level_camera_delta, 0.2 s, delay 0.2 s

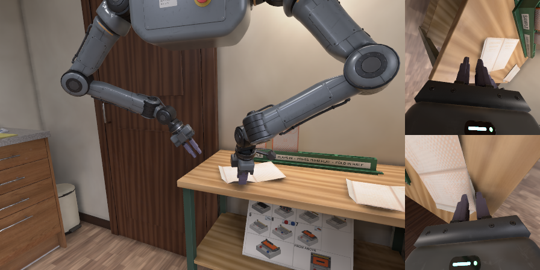R 136 339 801, -1 89 46, 2 46 -89, 20. L -36 279 958, 58 82 0, 82 -58 -1, 18. Base. Camera 1164, -1 21 98, 100 3 0

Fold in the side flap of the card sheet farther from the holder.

R511454518504494500540 L521493500500494501500
